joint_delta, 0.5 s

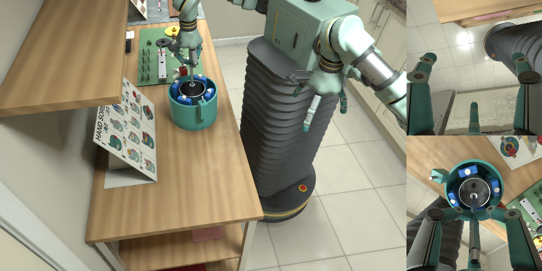R joints 104 28 -85 104 -118 123 -48, 458 -104 1135, 0 -1 -100, -13 -99 1, 7, tips 0 -11 132, 10 6 132, -10 6 132. L joints 101 74 -58 133 -127 161 -92, 276 348 1188, 0 0 -100, 1 -100 0, 142, tips 0 82 147, 71 -41 147, -71 -41 147. Torso joints 419. Base. Camera 838 747 1780, -29 -59 -75, -88 47 -3

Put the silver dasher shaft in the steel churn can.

R411509476540449429557504t500517486i474489471m525486474 L501500500501500501500500t500500500i500500500m500500500 B500500500
